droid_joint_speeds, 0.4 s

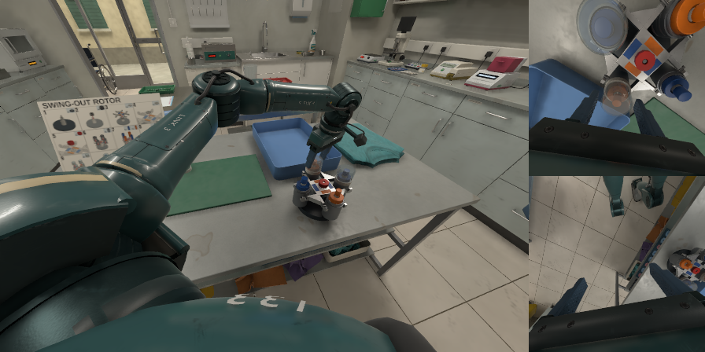R joints 137 46 -107 109 -54 97 -120, 371 -190 332, 0 0 -100, 0 100 0, 110. L joints 100 22 -105 66 -87 88 -65, 590 182 141, 6 17 -98, -96 29 -1, 62. Torso joints 310. Base. Head 35 41. Camera 99 48 486, 62 43 -66, 57 -82 0

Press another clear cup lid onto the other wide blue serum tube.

[0.00, -0.01, 0.00, -0.01, 0.00, 0.00, 0.00, 0.00, 0.16, 0.20, 0.07, -0.15, 0.07, 0.19, -0.30, 0.44, 0.000, 0.000, 0.000, 0.000, 0.00, 0.00]
